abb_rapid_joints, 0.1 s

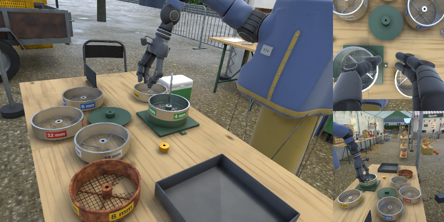R joints 125 36 -119 124 -67 1 -99, 706 -149 138, 31 1 -95, 7 -100 1, 35, tips 0 -30 177, 15 27 178, -15 29 178. Torso joints 509. Camera 1049 622 445, -45 -76 -46, -88 46 9
MoveAbsJ [125.3,35.7,-118.6,124.3,-66.8,1.4,-98.5], vmax, fine, tool0;
g_MoveTo 35.1;
Set_thumb [0.0,-29.6,176.5];
Set_index [15.2,27.5,177.7];
Set_middle [-15.2,28.5,178.3];
Set_torso [508.9];

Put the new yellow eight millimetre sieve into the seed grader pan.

MoveAbsJ [127.0,40.5,-120.5,128.8,-67.7,0.2,-96.5], vmax, fine, tool0;
g_MoveTo 35.2;
Set_thumb [0.0,-29.5,176.6];
Set_index [15.2,28.2,177.8];
Set_middle [-15.2,28.9,178.2];
